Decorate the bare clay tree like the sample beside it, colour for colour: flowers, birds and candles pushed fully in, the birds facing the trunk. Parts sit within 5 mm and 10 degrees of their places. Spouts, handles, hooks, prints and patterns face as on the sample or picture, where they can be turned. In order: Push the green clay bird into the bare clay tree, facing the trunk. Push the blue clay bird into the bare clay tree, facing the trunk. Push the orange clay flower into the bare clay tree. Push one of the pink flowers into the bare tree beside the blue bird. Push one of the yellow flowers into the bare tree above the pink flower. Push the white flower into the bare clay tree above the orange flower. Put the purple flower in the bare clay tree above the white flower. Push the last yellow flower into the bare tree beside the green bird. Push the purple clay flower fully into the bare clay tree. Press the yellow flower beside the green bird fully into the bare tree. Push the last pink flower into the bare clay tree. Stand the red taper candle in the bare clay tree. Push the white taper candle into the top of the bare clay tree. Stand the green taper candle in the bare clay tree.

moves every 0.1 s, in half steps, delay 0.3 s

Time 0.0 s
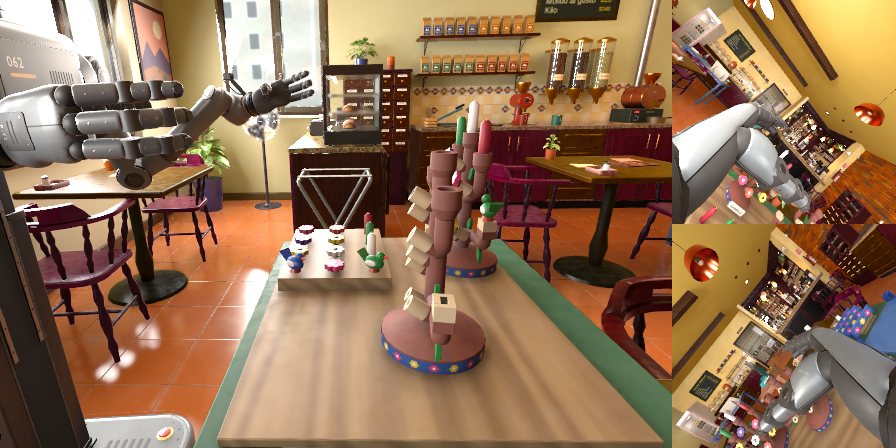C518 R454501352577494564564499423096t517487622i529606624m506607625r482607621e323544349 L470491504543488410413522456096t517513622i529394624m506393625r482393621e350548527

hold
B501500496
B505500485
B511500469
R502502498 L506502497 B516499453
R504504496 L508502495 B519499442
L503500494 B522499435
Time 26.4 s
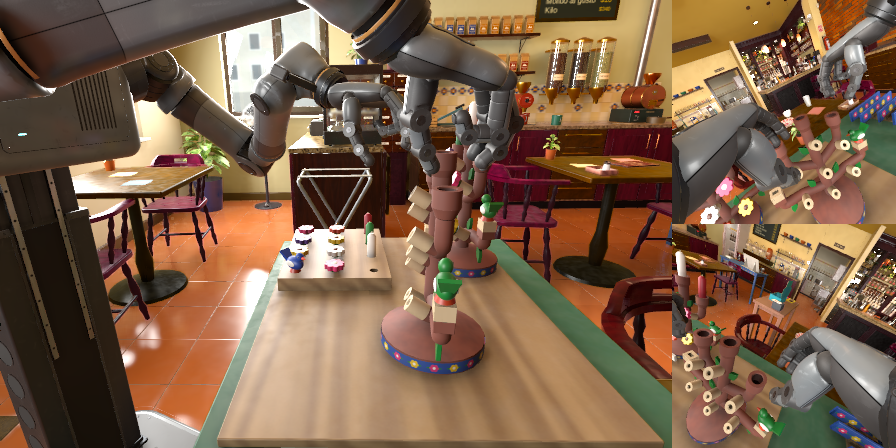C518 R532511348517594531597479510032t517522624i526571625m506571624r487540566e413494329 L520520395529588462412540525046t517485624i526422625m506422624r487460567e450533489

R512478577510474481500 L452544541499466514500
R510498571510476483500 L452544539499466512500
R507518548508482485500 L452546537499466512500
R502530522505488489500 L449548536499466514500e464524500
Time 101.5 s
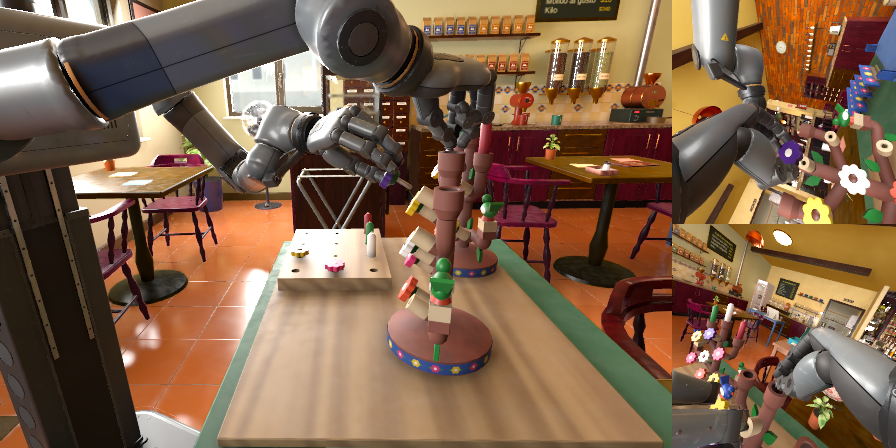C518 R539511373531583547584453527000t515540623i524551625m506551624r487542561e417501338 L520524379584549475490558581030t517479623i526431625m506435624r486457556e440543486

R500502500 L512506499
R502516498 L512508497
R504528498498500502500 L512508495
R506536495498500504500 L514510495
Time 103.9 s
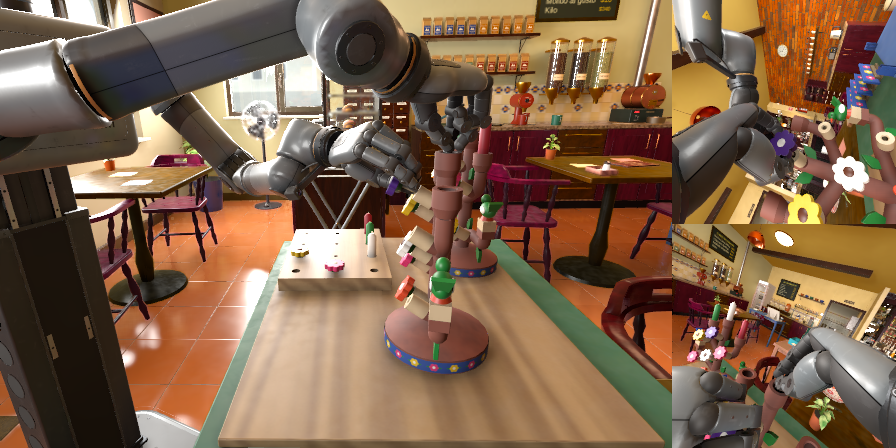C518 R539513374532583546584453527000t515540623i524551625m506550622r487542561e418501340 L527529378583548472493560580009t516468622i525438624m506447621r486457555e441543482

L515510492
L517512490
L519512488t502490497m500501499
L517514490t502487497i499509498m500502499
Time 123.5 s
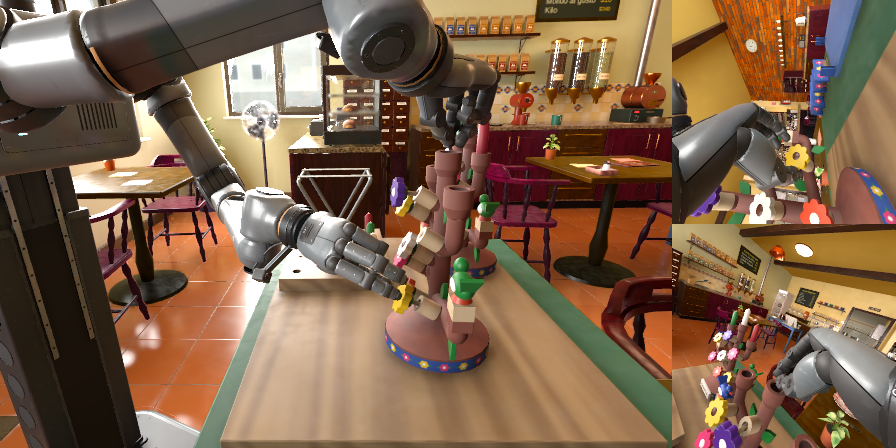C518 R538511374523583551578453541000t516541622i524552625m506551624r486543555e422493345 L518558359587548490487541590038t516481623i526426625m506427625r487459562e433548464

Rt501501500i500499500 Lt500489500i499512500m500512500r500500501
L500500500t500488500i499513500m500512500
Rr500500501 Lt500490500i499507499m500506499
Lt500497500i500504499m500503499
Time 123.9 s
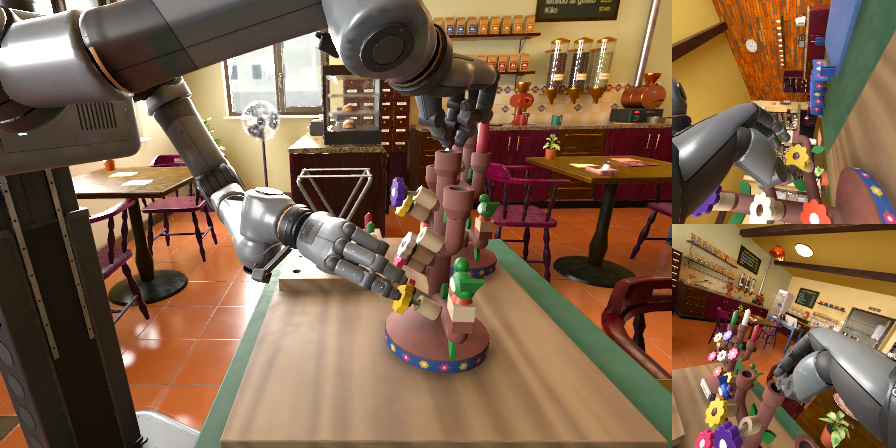C518 R538511374523583551578453541000t515541622i524552624m506551624r487541560e422493345 L518558359587548490487541590036t517480623i526427625m506428625r487460566e433548464

Rm500499500 Lt500497500m500501500
Ri500498500 Lt500497499i500503500m500503500r500500499
Rt500502500m500498499 Lt500499500i500500501m500501500r500500501
Lt500495499i500502500m500502499r500500499
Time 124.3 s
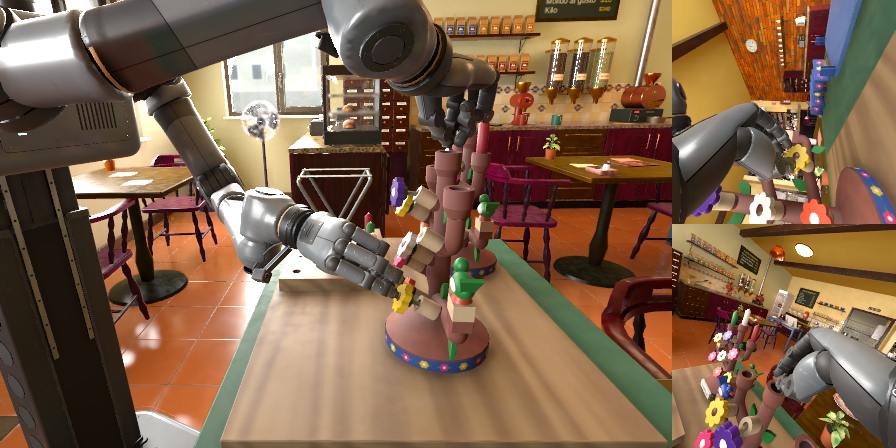C518 R538511374523583551578453542000t516541622i524552625m506551625r487541561e422493345 L518558359587548490487541590013t517468624i525439625m506439624r487460567e433548464

Rt501502500 Lt500501500i500499500m500499500r500500501
Rt501502500
Lt500502501
R500506500i500498499
R502518498500498502500 L502502498
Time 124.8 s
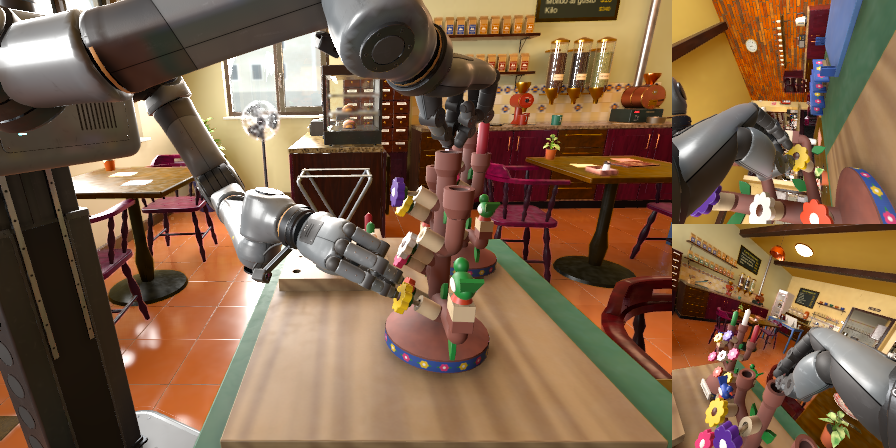C518 R538511374523583551578453541000t516540622i524551625m506550624r487541561e422493345 L518558359587548490487541590009t517466623i525441625m506440624r487460567e433548464

R504528496500498504500 L504504498
R506536495498500504500 L504504498e510494503
R507542493 L510508497e517492504
R509544493e511478525 L520516496e518490502
R509546491e506486519 L528522495502500504500e516492498
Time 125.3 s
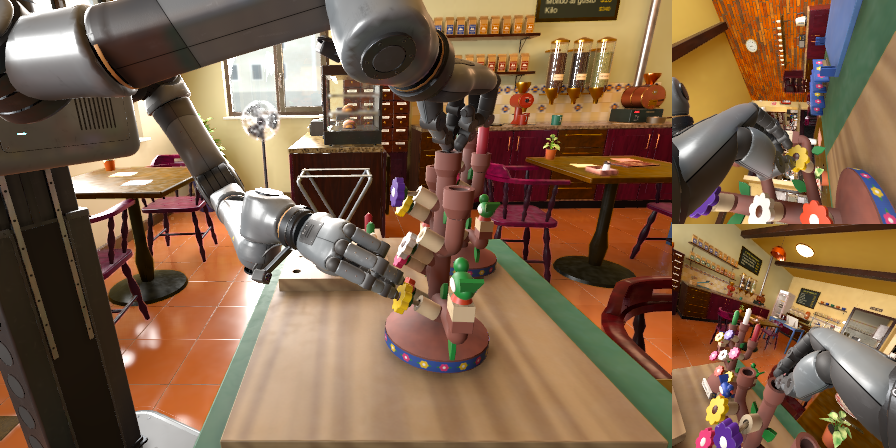C518 R538512374522583552577453542000t516541623i524551625m506550624r487541561e423490348 L518558359587548490487542590010t517467624i525440625m506440624r487460567e433548464

L530522497e511494493
L532524497502498502500e507496493
L536528498
L532526499500498504500t500501500m500499501
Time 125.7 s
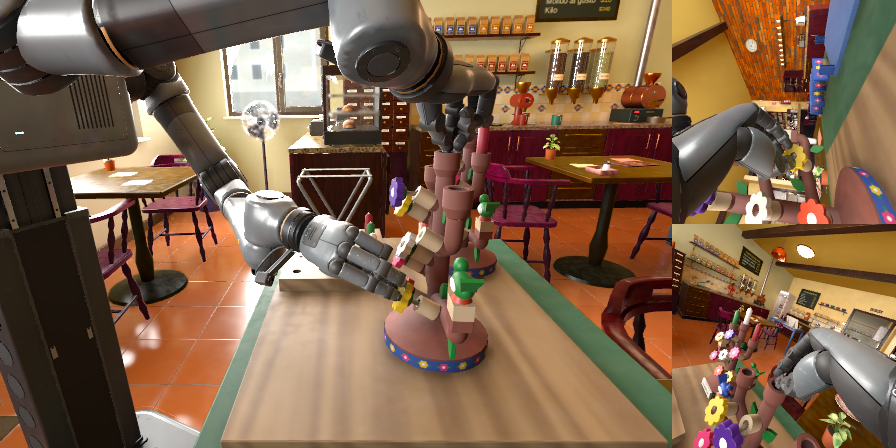C518 R539513374523583551577452542000t516541623i524551625m506550622r487541561e425484353 L519559359587548490487541590010t517467624i525440625m506440624r487460567e437546464

hold
Rt502507498i500495498m500493498 L516514500m500499502
Rt503519493i499489495m500486495 L508506499500500500500
Rt505529486i499483492m500481491r500500498 L498498498500502500500t501503500m500498502
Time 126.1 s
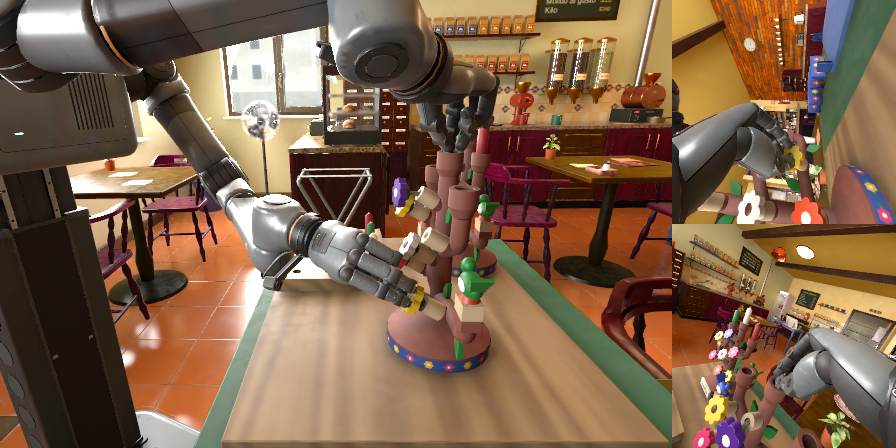C518 R539513374524583551577452542000t516541622i524552625m506554624r487541561e425484353 L522561358587548491487541590008t516465623i525440625m506441624r487460567e438545463

Rt505528486r500500497 L494494497500502500500t500501500
Rt506526486 L495496494m500500499
Rr500501498 L501502494t500499500
Rr500501498 L506506495
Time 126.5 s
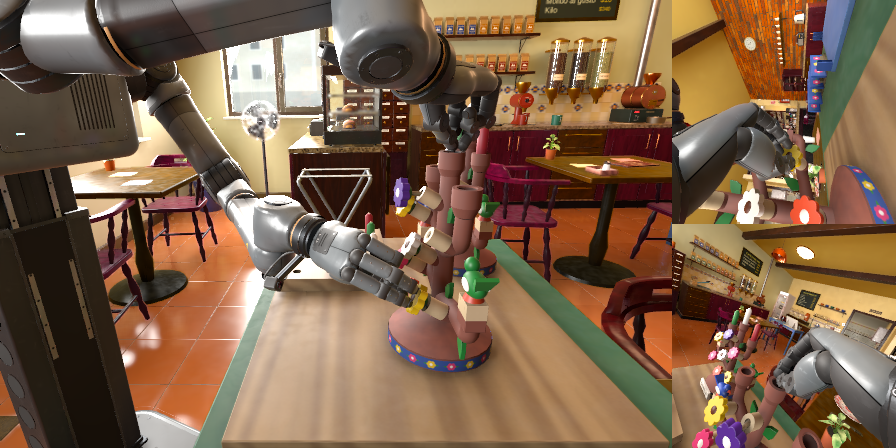C518 R539513374524582551576452543000t515545622i524552625m506553623r487541561e426484353 L522561359587548491487541590010t517467624i525440625m506440625r487460567e438546463

hold
R505544487499502508500t505522489i499484493m500484494r500501498
R505544487t504514493i499489495m500489496r500501498
Rt502506496i499493497m500493498r500501498
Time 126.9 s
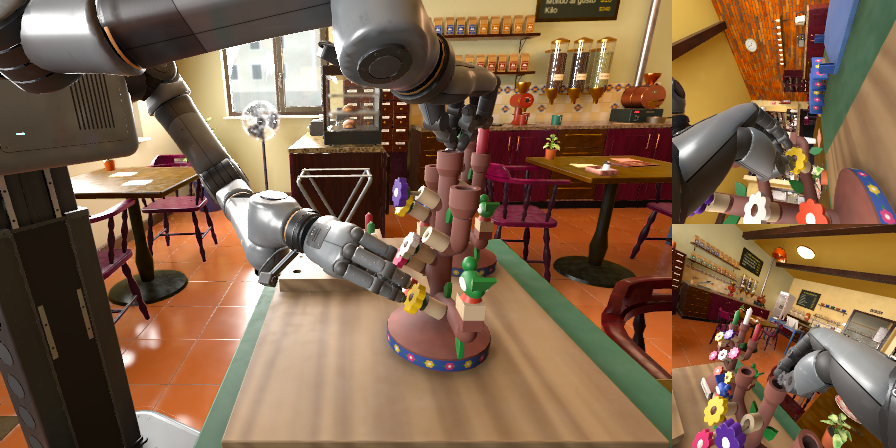C518 R539513375523583551576452543000t515547621i524552625m506553623r487542558e426484353 L520559359587548491487541590010t517467623i525440625m506440625r487460567e437546464

Rt501499499i500497499m500497500r500501498
Rt501496500i500499500m500499501r500501500
Rm500499502r500499502 L511510493
Rr500498504 L513514491
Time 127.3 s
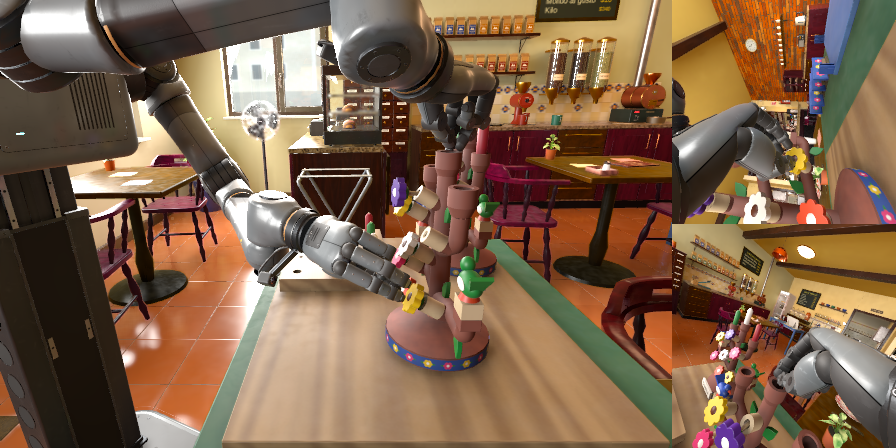C518 R539513375523583551577452543000t515545621i524552625m506552623r486543555e426484353 L520559359587548490487541590010t517466623i525440625m506440624r487460567e437546464

Rr500498504 L515516490
Rr500499504 L515514492
hold
Rm500498502 L510508495
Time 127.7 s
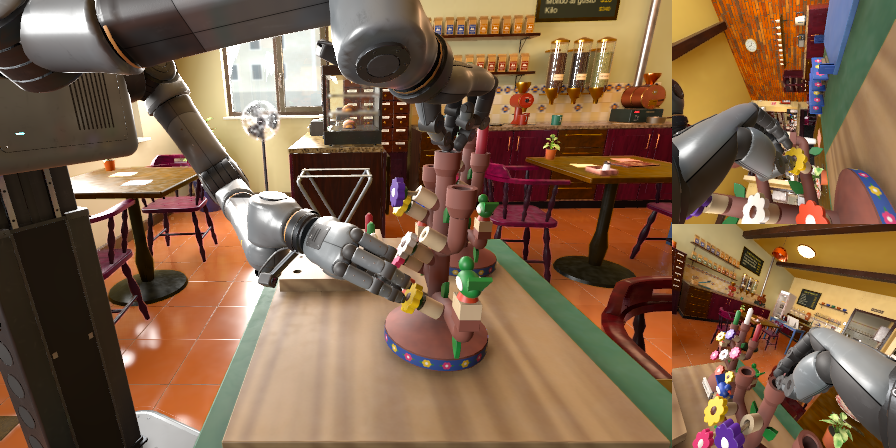C518 R538513375523583551577452543000t515541621i524552625m506552623r486543557e426484353 L520560359588547491487541590010t517466623i525440625m506440624r487460567e437546463

hold
hold
R507530489500502504500t501501500m500498501e491536473
R503518494e483550456
R502504496500500502500e482528466
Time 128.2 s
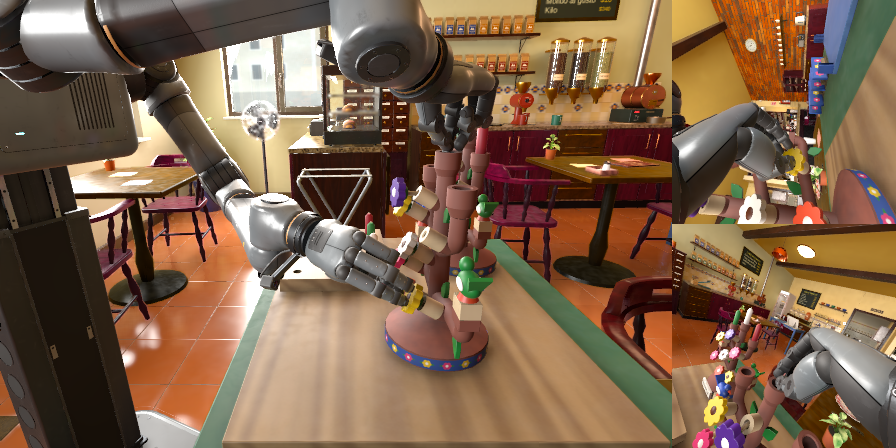C518 R539513375523583551577452543000t515541622i524552625m506552623r487542560e425484353 L521560358587547490487541590010t517466623i525440625m506440624r487460567e437546463

R500486500m500498500e490508483
R500474504t501502500i500497499m500496499
R500470504500500500500i500499500m500498500
R500482502i500499500 L504502504
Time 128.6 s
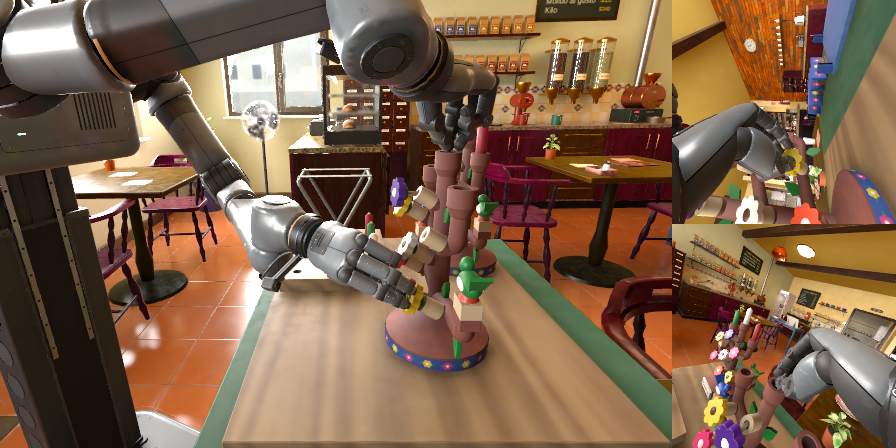C518 R539512374523583551577452543000t516540622i524552625m506551624r487542561e423490347 L522561358587548490487541590010t517467623i525440625m506440624r487460567e437546463

hold
Ri500498499m500499499
hold
hold
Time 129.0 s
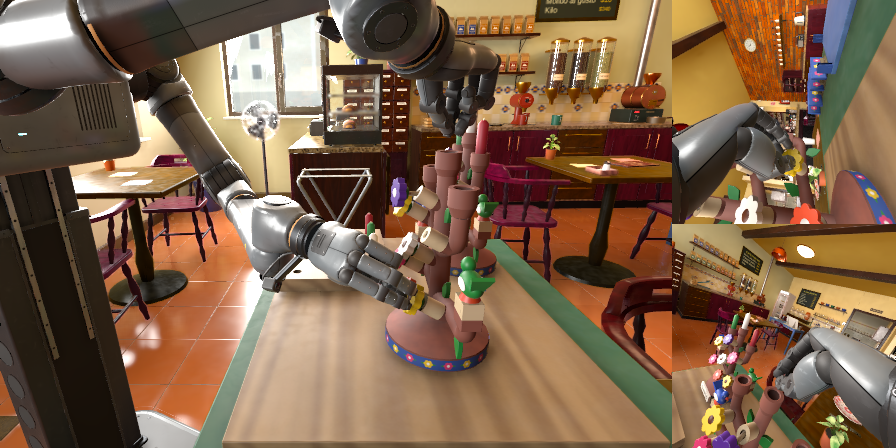C518 R538507375523583551577453543000t516540622i524551625m506550625r487542561e423489346 L522561357587548490487541590009t517466623i525440625m506440624r487460567e437546463

R500500500 L500502500t499501500
R500502500500500498500 Lt499505501i500496500m500496501
R500508502493502493500 L498500496t499512500i501491500m500489500
R498514504489502487500t501503500 L491498495t500520500i501486500m500482500
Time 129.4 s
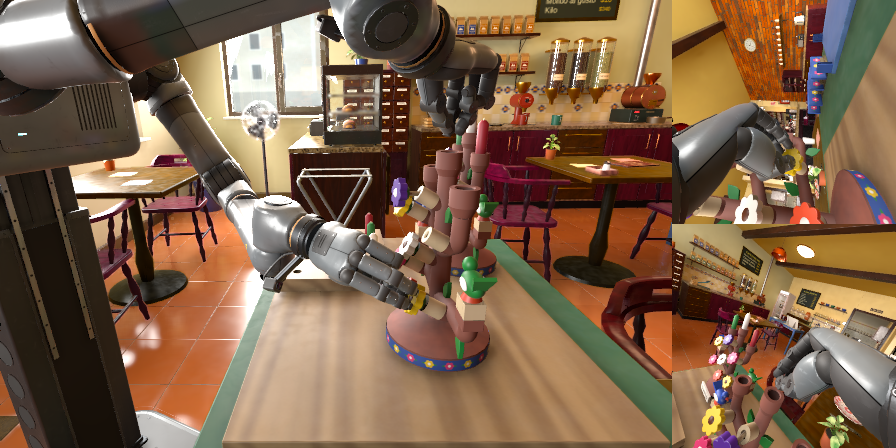C518 R539507375523583551577453543000t516540622i524551625m506550624r487542561e423489346 L522561358587548491487541590009t517466623i525440625m506440624r487460567e437546463

R496518504491502489500 L478488498498498496500t500522499i502483500m500481499
R498518502495502494500 L464474506495494490500t500517500i502483500m500484500
R498512504 L457454513492488485500t500508500m500491500
L458438521488484479500
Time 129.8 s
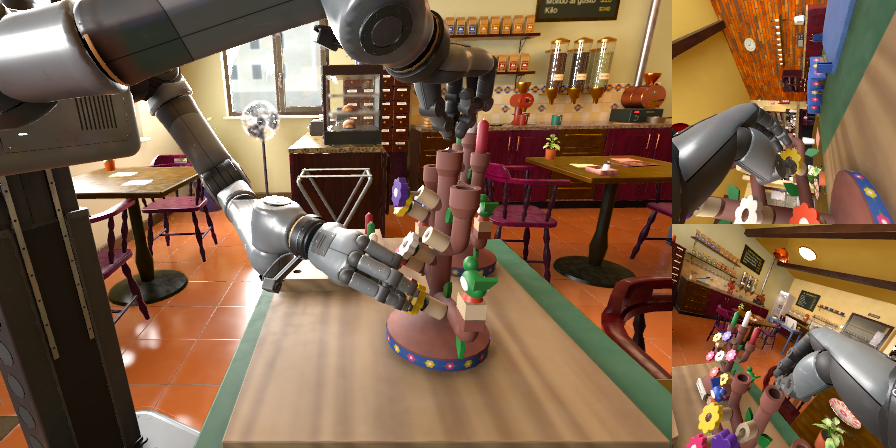C518 R539508375526584548575451544000t516540622i524551625m506550624r487542561e421493343 L522561357587548491487541590022t516472624i525435625m506434625r487460567e437546463

L465430528487482475500
L473426531487480473500
L480428536487480473500
L484436538487480475500
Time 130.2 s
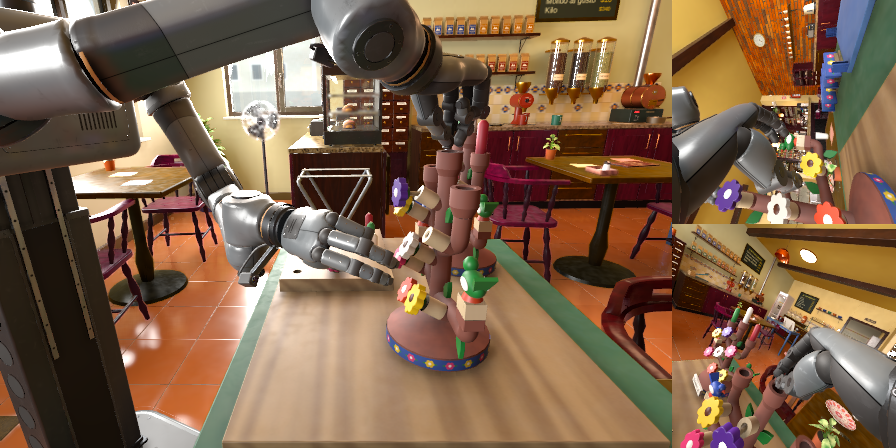C518 R539511376530584545574450545000t516541623i524552625m506550624r487542561e420496342 L514554359591540494485546587059t516491624i527416625m506415624r487460567e431549465

L500452536490484479500
L517470528492486481500
L530488519494488485500
L533500509495492490500
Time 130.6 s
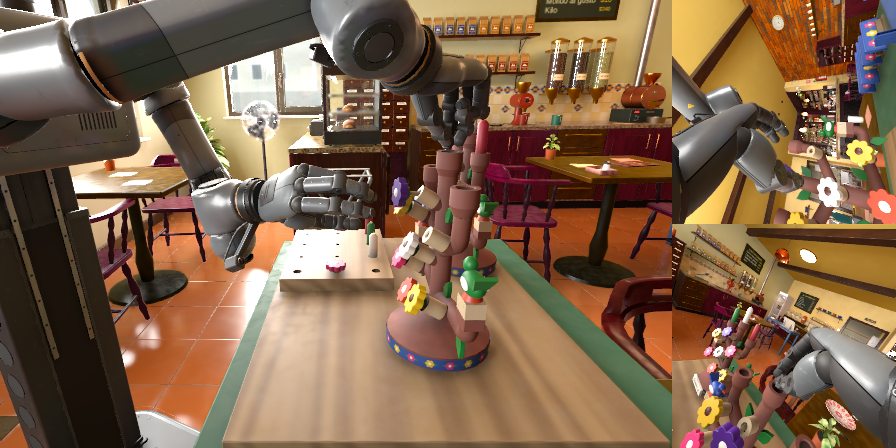C518 R539511375530584545574450545000t516541623i524552625m506550624r487542561e420496342 L508537366598521505484558580059t516491624i527416625m506415624r487460567e429551468

L522502502497496494500
hold
L500500500
hold
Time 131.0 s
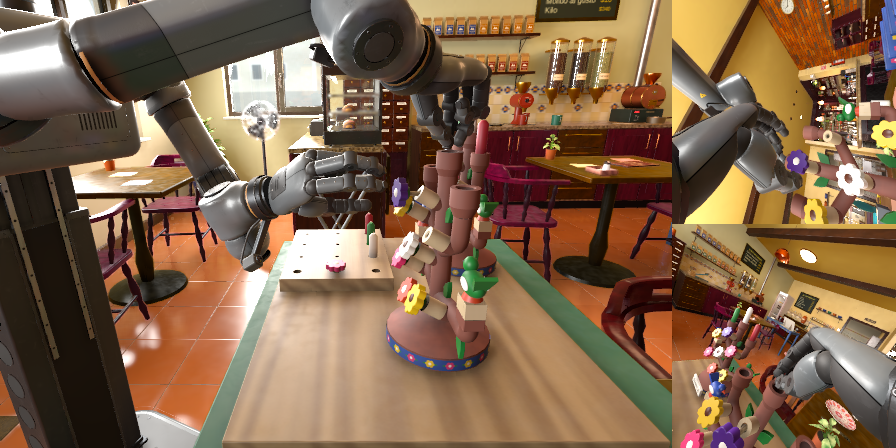C518 R539511376530584545574450545000t516541623i524552625m506550624r487542561e420496342 L513531372599508514484565574059t516491624i527416625m506415624r487460567e432549468

hold
hold
hold
hold
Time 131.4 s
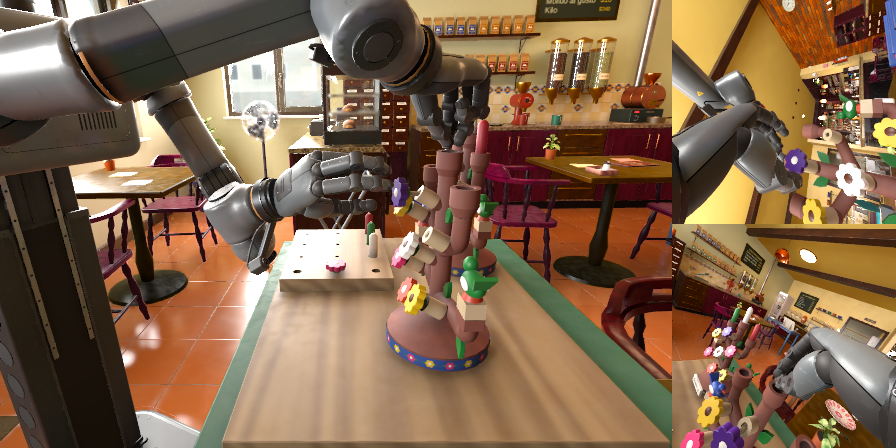C518 R538511376530584545574450545000t516541623i524552625m506550624r487542561e420496342 L514531372599507514484565574059t516491624i527416625m506415624r487460567e433549468

L496496502
L494494505
L492494505
hold
hold
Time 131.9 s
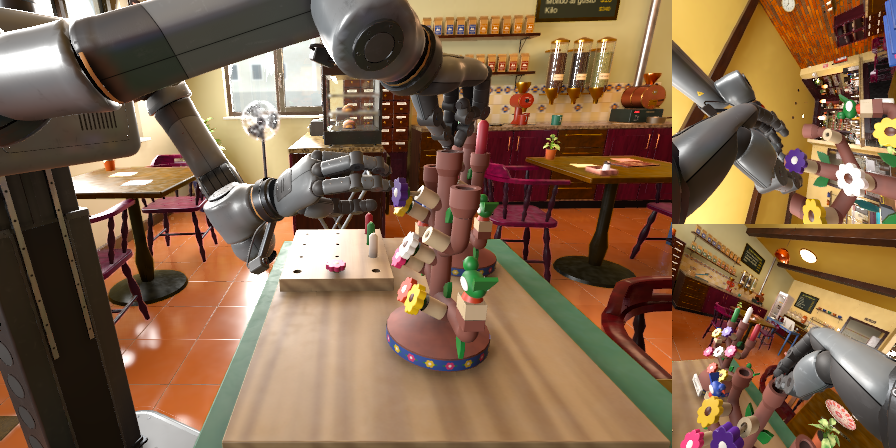C518 R539511375530584545574450545000t516541623i524552625m506550624r487542561e420496342 L514531372599507514484565574059t516491624i527416625m506415624r487460567e433549468

L502500502t500498500i500501500m500501500
L511498505t500494500i500505500m500505500
L519496506
L525498507500498500500t500495500i500505500m500505500
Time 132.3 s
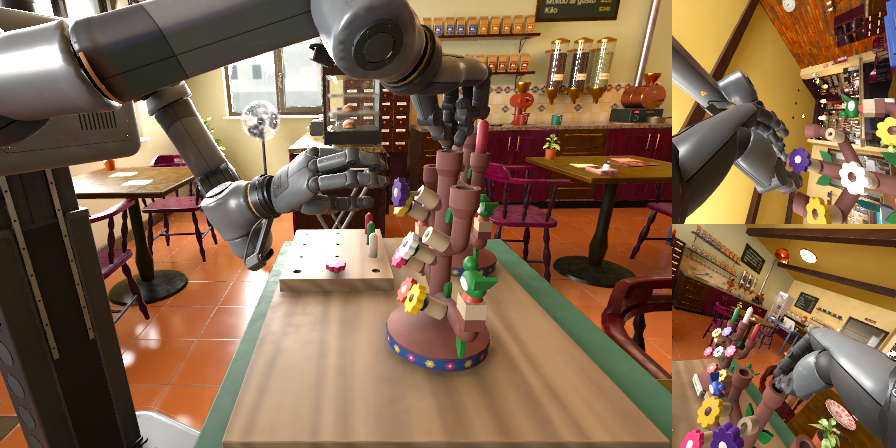C518 R539511376530584545574450545000t516541623i524552625m506550624r487542561e420496342 L513530373599507514484565574059t516491624i527416625m506415624r487460567e432549468

L525500507t500496500i500505500m500505500
L523500504t500496500i500505500m500505500
L518500502i500505500m500505500
L510500503t500496500i500505500m500505500
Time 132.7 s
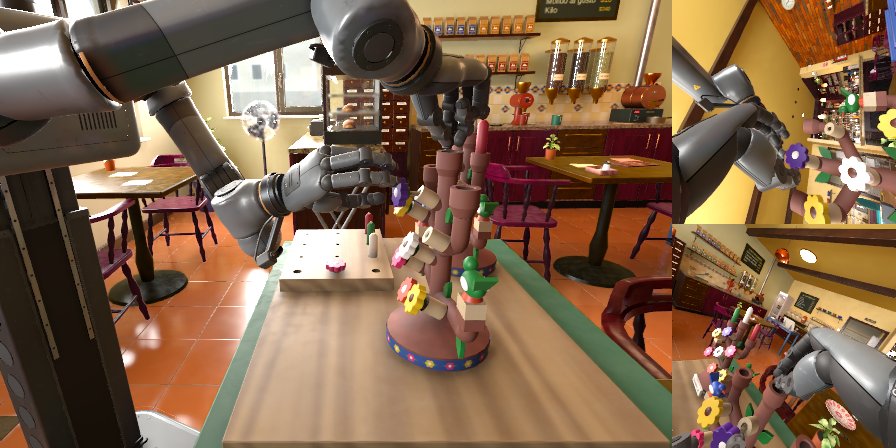C518 R539511376530584545574450545000t516541623i524552625m506550624r487542561e420496342 L518530375599507515484565574048t516485624i527421625m506420625r487460567e434548469

Lt500496500i500505500m500505500
Lt500496500i500505500m500505500
Lt500496500i500502500m500505500
Lt500501500i500499500m500505500
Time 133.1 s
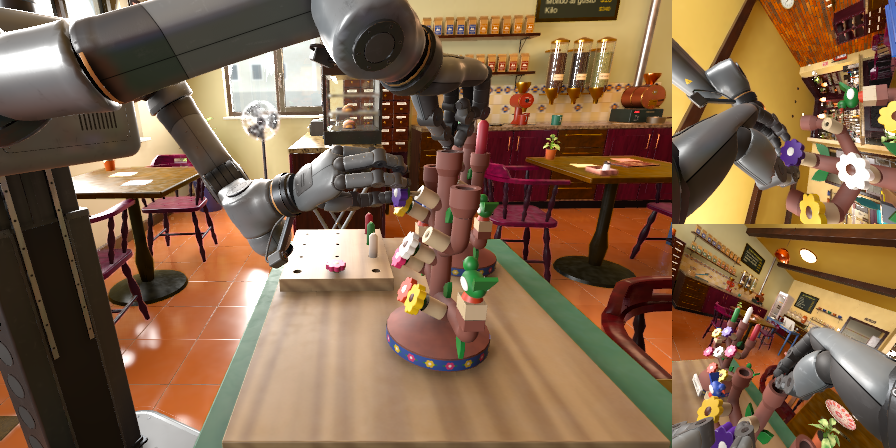C518 R539511376530584545574450545000t516541623i524552625m506550624r487542561e420496342 L521530375599507515484565574040t517482624i526426625m506426624r487460567e436547469

Li500499500m500505500
Lm500505500
Lm500505500
Lm500505500
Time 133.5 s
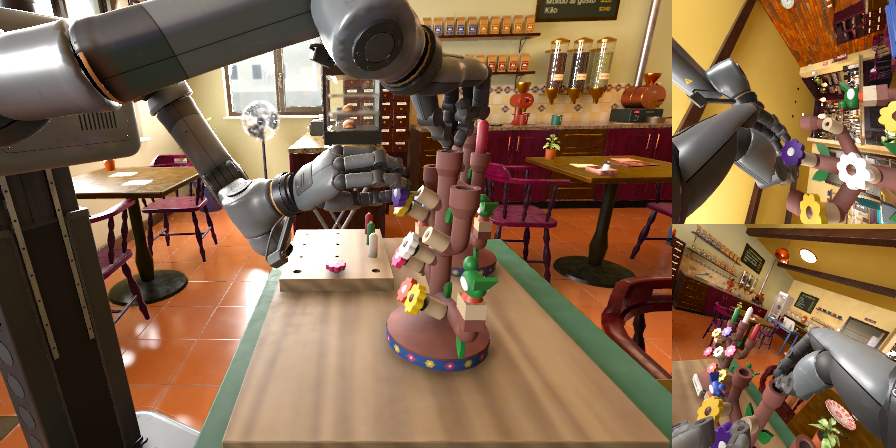C518 R539511375530584545574450545000t516541623i524552625m506550624r487542561e420496342 L521530375599507515484565574034t516480624i526427625m506432625r487460567e436547469

Lm500505500
Lt501493499i500503499m500502499r500500499
Lt501484497i499507498m500505497r500500497
Lt502482497i499508499m500505497
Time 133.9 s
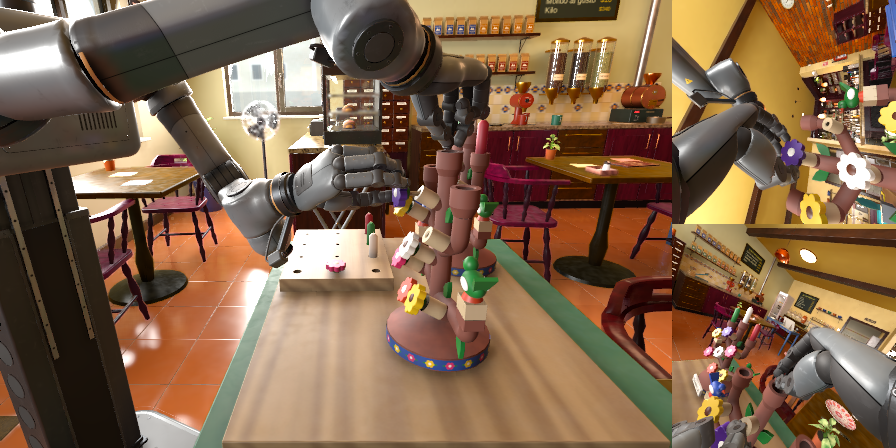C518 R539511376530584545574450545000t516541623i524552625m506550624r487542561e420496342 L521530375599507515484565574033t516482624i526427625m506438625r487460567e436547469

L500498500499502506500t501483497i499508499m500507497r500500497
L500492502499504514500t502481495i499510498m500508496r500500497
L502488504498504522500t502478494i499512497m500510496r500500497e488506497
L504486504497506528500t503477493i499513496m500510495r500500497
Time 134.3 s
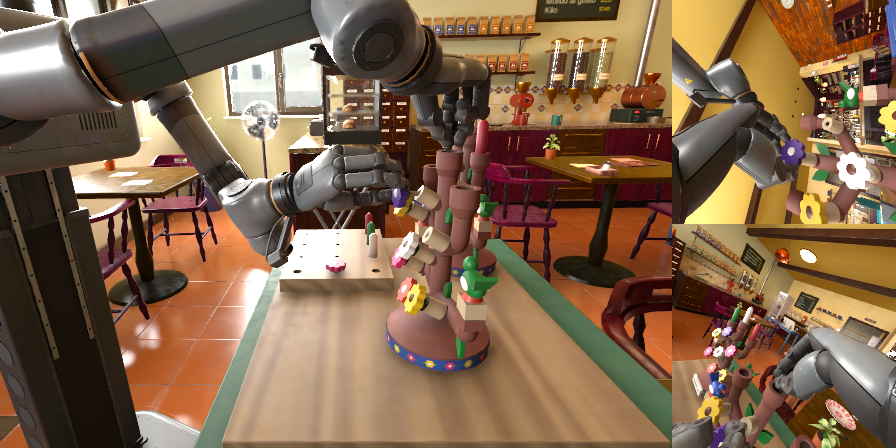C518 R539511376530584545574450545000t516541623i524552625m506550624r487542561e420496342 L521530375599507515484565574028t516478623i526428624m506439624r487460565e436547469

L507484505495508531500t502479494i499513497m500509496r500500497
L507486505495508531500t503477493i499514497m500509496e495502492
L506488503497506528500t503476492i499517495r500499497e508496497
L506490503499506524500t504473491i498520495m500507497e518492500
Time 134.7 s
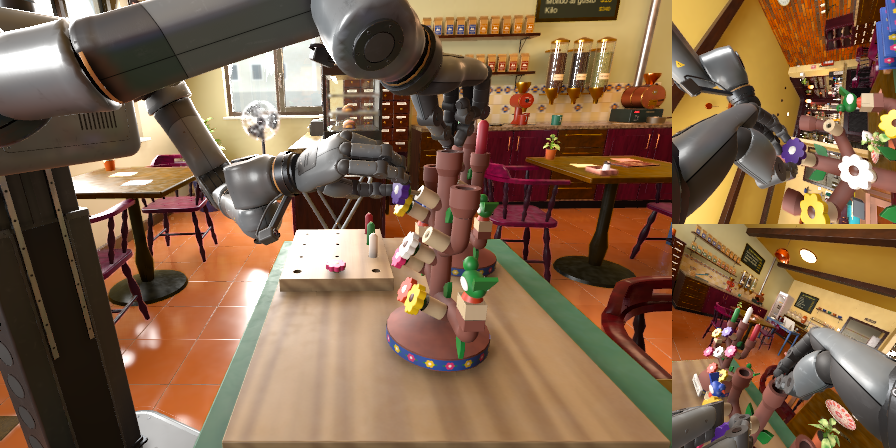C518 R539511376530584545574450545000t516541623i524552625m506550624r487542561e420496342 L522528376596526511475563574022t516474623i526429624m506443622r487460561e433548468

L504492502498504518500i498520494r500499498e516492502
L502496502497502512500t503477493i498519495m500507498r500499498
L500498500499502506500t503480495i499518496m500505499
Lr500499499
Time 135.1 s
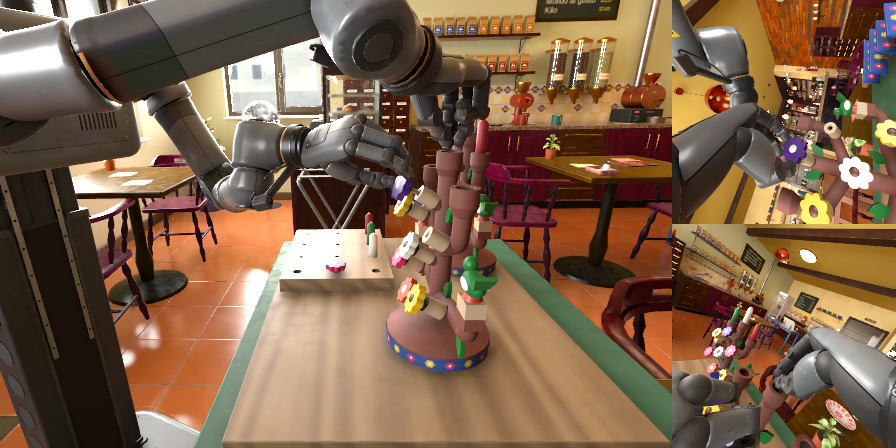C518 R539511376530584545574450545000t516541623i524552625m506550624r487542561e420496342 L523526376590544506467559574021t516473622i526428625m506444622r487459558e434548467

hold
hold
R504512498500498500500 L502502504488500501500
R506524495498498500500 L505502506476502505500
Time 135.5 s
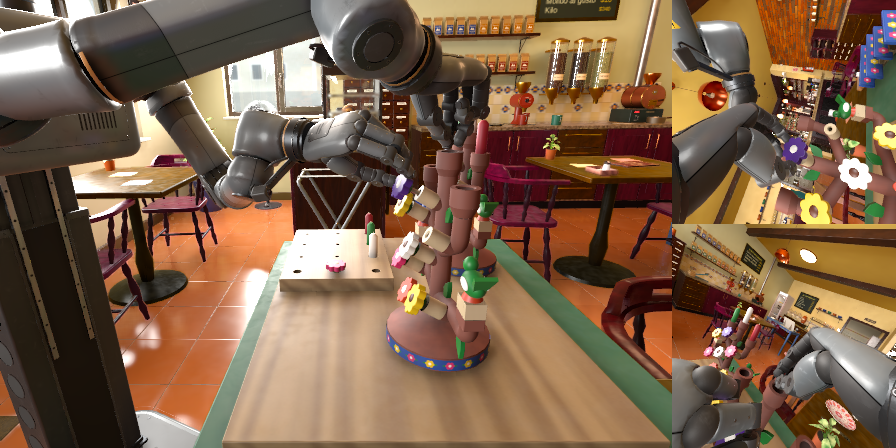C518 R539511376530584545574450545000t516541623i524552625m506550624r487542561e420496342 L523526377587549504464558574020t516474623i526429625m506445623r486458556e435547467

R506528497498498502500 L509504507472502505500t504477493i499518495
R506536495498500504500 L513506507472502505500t504474491i498519494m500506497
R507540493 L518512502482500504500t504479493i499517495m500504498
R509542493499500506500i500497499m500496500 L524516497
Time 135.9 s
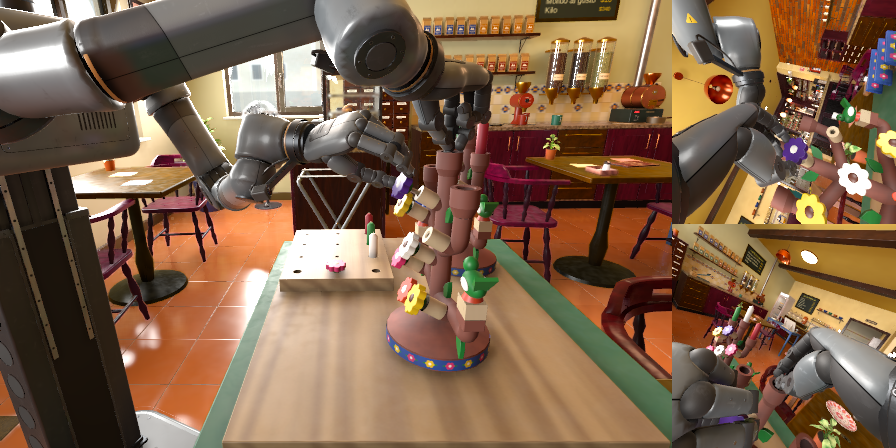C518 R539513375530584545573449546000t516541623i524552625m506550624r487542561e420496343 L523526377586551498464565567020t516474623i526429625m506445623r486457556e433548467

R509542493t501502499i500495499m500496501 L526518495498500500500t505476493i498519495m500505498
L528518495t505473491i498520494m500506497
L524516495t505470489i498522493m500508496
L516512496502500502500m500507496
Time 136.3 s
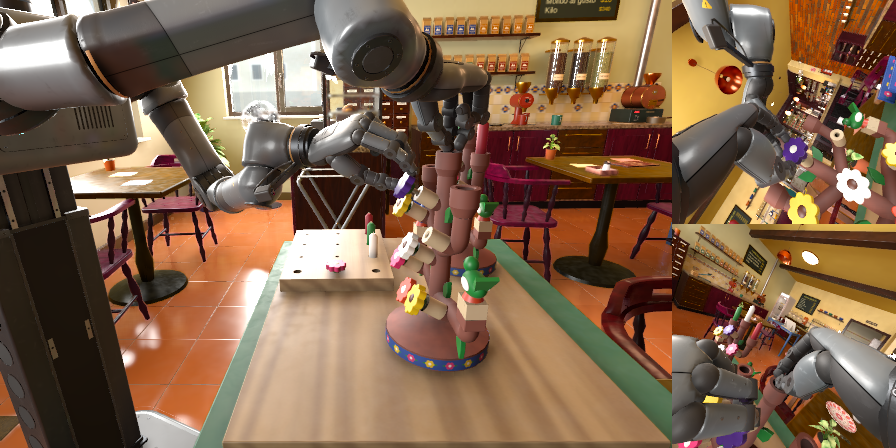C518 R539513376530584545573449546000t516541623i524552625m506551623r487542561e422494345 L524527378586551492463571559020t516474623i526429625m506446622r486457556e431550467

Ri500497499 L514508497m500506497
hold
Rt501503499 Li498524493m500501500
hold
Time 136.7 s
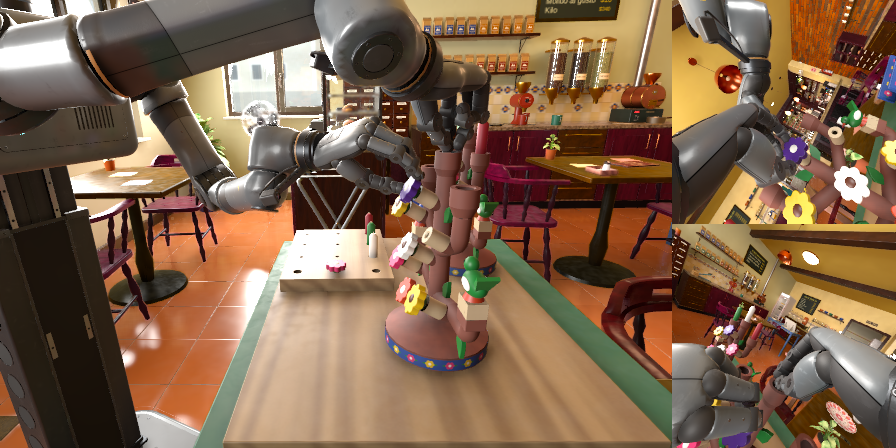C518 R539513376530584545573449546000t516540623i524550625m506549623r487542561e422494345 L526528378585551491463572559018t516473623i526429625m506448621r486457556e431549467

hold
hold
Ri500498499
hold
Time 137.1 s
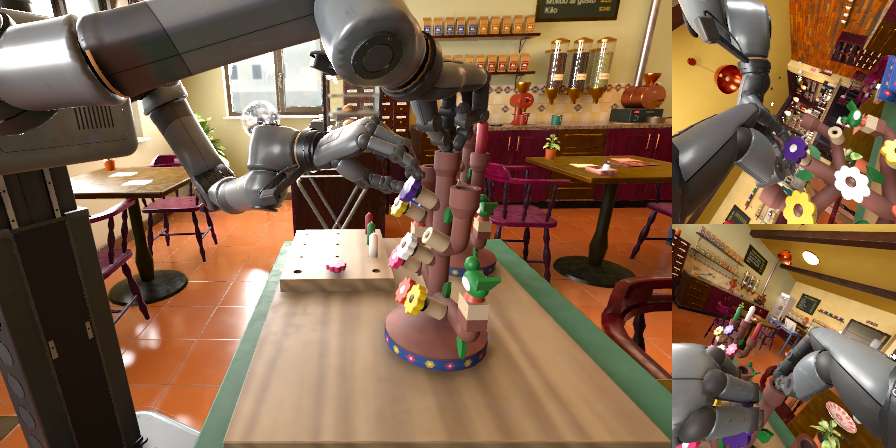C518 R539513376530584545573449546000t516540623i524550625m506549623r487542561e422494345 L526528378585551491463572559016t515472622i526428625m506450621r486457556e431549467

hold
hold
hold
Lt507473490i498525491
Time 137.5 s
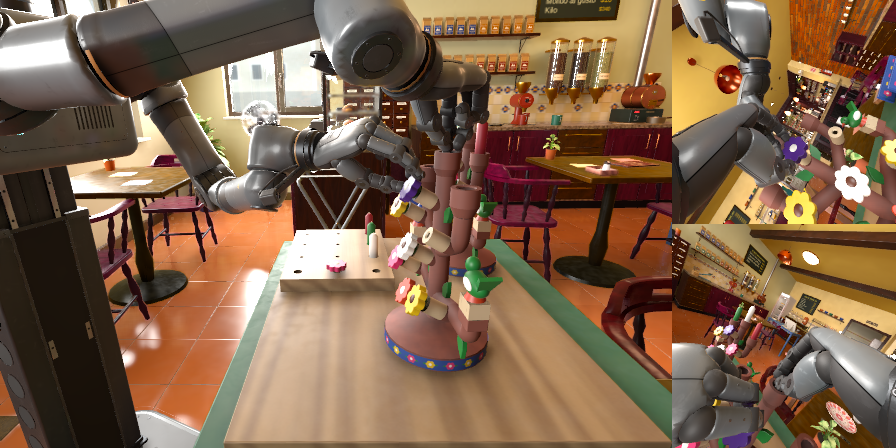C518 R539513376530584545573449546000t516540623i524550625m506549623r487542561e422494345 L526528378585551491463572559016t515471622i526428625m506450621r486457556e431549467

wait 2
Rm500498501 Lm500499501
Ri500500499m500500501
Rt500502499i500500499
Ri500499500
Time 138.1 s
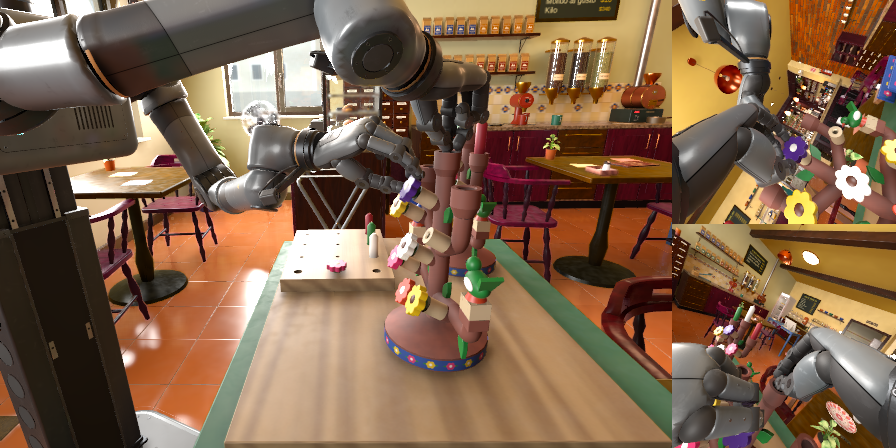C518 R539513376530584545573449546000t516540623i524550625m506549623r487542561e422494345 L526528378585551491463572559016t516472622i526428625m506450621r486457556e431549467

Ri500499500
hold
hold
hold
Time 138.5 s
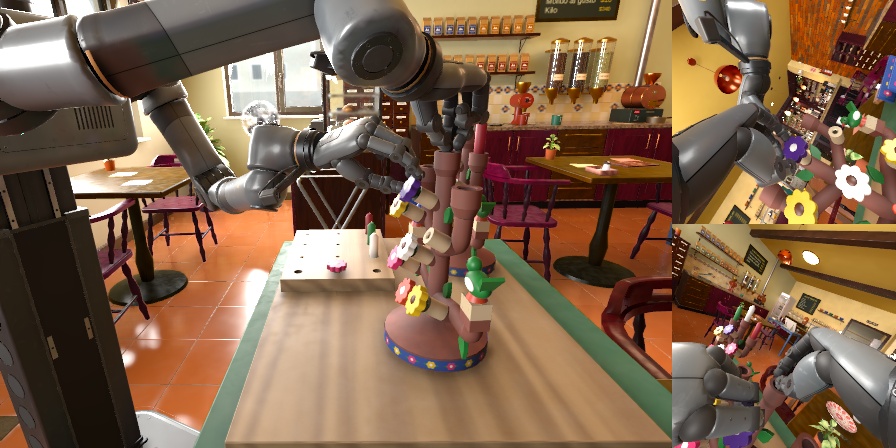C518 R539513376530584545573449546000t516540622i524552625m506550622r487542561e422494345 L526528378585551491463572559017t517472622i526427625m506449621r486457556e431549467

Ri500498500
Rt500502500
hold
Ri500498499
Ri500498499
hold
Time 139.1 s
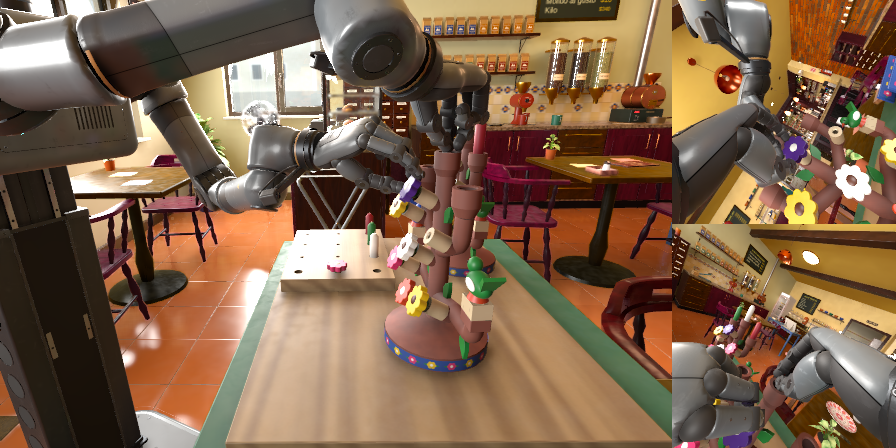C518 R539513376530584545573449546000t516540622i524551625m506550622r487542561e422494345 L526528378585551491463572559017t517472622i526427625m506449621r486457556e431549467

hold
hold
hold
hold
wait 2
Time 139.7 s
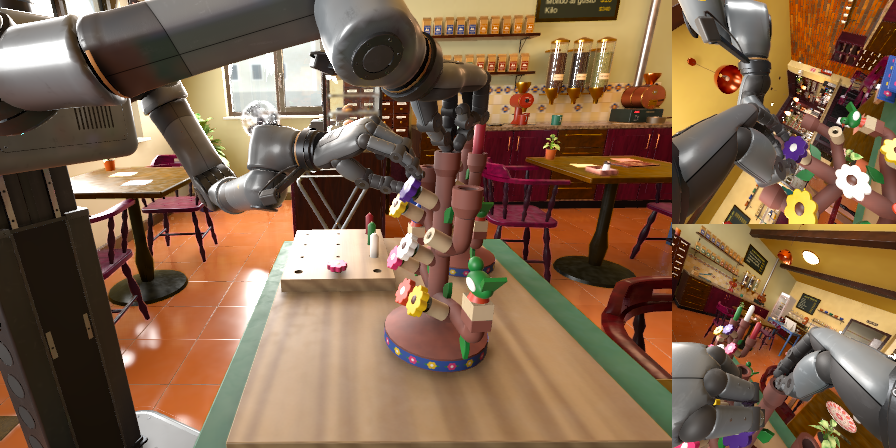C518 R539513376530584545573449546000t516540623i524551625m506550622r487542561e422494345 L526528378585551491463572559017t517472622i526427625m506449621r486457556e431549467

Lt504473490i498526491m500498501
hold
hold
hold
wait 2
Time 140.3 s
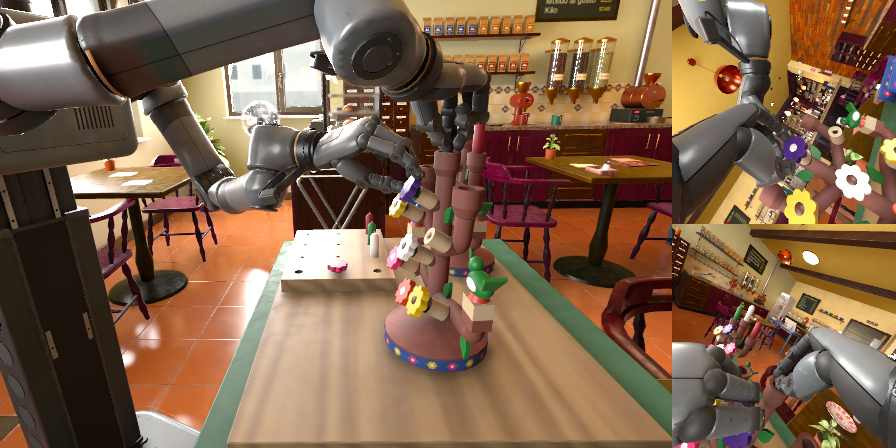C518 R539513376530584545573449546000t516540623i524551625m506550622r487542561e422494345 L526528378585551491463572559017t516471622i526428625m506449622r486457556e431549467

hold
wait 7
Lt506473490
hold
hold
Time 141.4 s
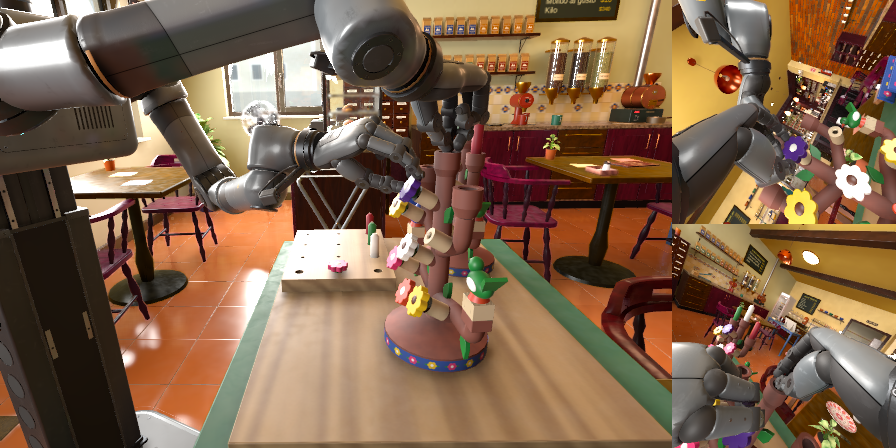C518 R539513376530584545573449546000t516540623i524551625m506550622r487542561e422494345 L526528378585551491463572559017t516471622i526428625m506448622r486457556e431549467

hold
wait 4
L516510498500498500500
L520516500498494498500e504498500
L524522501498490496500e506498501
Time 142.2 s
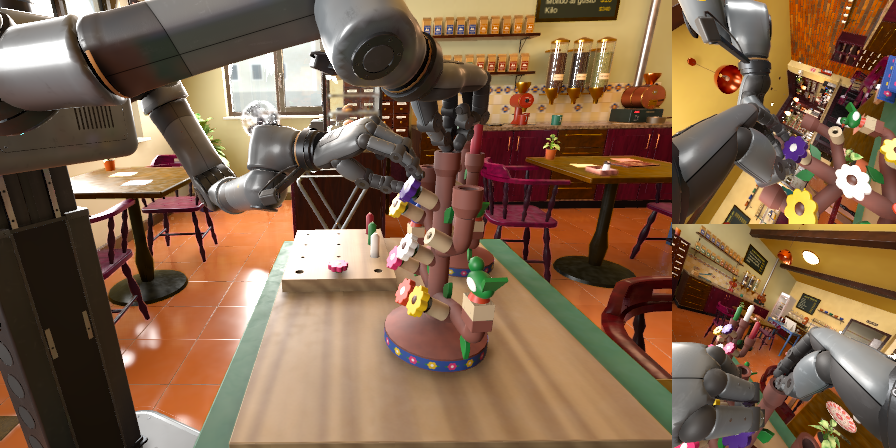C518 R539513376530584545573449546000t516540623i524551625m506550622r487542561e422494345 L526528378585551491463572559017t516471622i526428625m506448622r486457556e431549467

Rt500503499 L524522501
R511538493 L522518502
R508522497501498506500i500496499m500495501 L514512503t506475491i498528491m500499501e505498508
R502506498502494504500i500498499m500497500 L506506503500498500500e507496513
